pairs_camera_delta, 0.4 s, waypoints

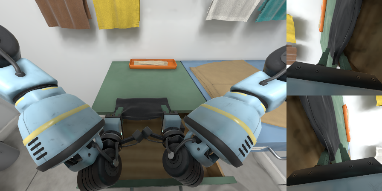R 87 69 411, -2 -44 90, 1 -90 -44, 32. L -94 77 404, 1 -44 90, 0 90 44, 32. Base. Head 0 45. Camera 1154, 0 -71 -71

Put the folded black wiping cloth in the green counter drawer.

R: position x=+0 y=-1 z=-1 rotation rx=+0.0 ry=+0.1 rz=+0.0 | L: position x=+0 y=+0 z=+0 rotation rx=+0.1 ry=-0.1 rz=+0.0 | head pan=-0.1 tilt=-0.2
